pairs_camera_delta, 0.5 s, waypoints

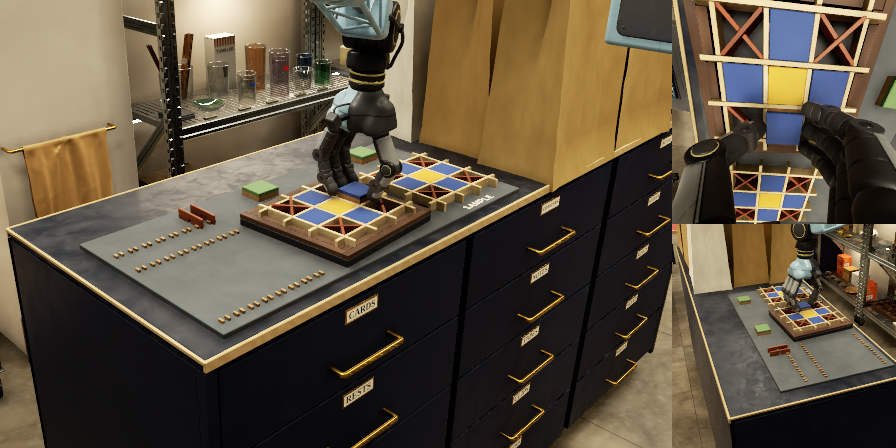R 38 -70 1345, -7 90 44, -79 -32 53, 47, tips 0 -36 175, 30 31 178, 0 34 178, -30 32 178. Base. Camera 574, 2 -91 -42

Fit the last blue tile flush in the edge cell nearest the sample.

position x=+26 y=-14 z=-13 rotation rx=-1.1 ry=+1.3 rz=-2.1 grip=+8 thumb thumb_x=+0 thumb_y=-4 thumb_z=+0 index index_x=+0 index_y=+7 index_z=+0 middle middle_x=+0 middle_y=+5 middle_z=+0 ring ring_x=+0 ring_y=+5 ring_z=+0 | base forward=+0 left=+0 turn_left=+0.0
